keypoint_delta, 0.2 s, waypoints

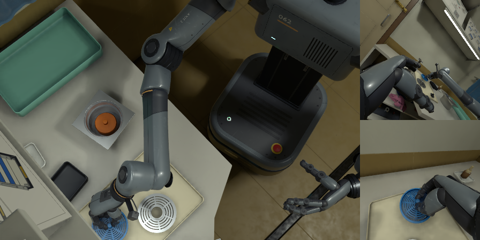R -199 1313 99, 10 90 -43, -99 10 -2, 0, tips 15 37 123, 25 58 124, 6 44 72, -13 40 64. L 305 1219 194, -91 7 41, 41 16 90, 96, tips 17 13 122, 29 -106 124, 6 -107 125, -18 -107 121. Camera 1362, 0 96 29, 100 0 0

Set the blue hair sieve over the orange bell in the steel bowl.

R493449579494502501494502503t505516495i499485494m500500495r500500496 L500500500
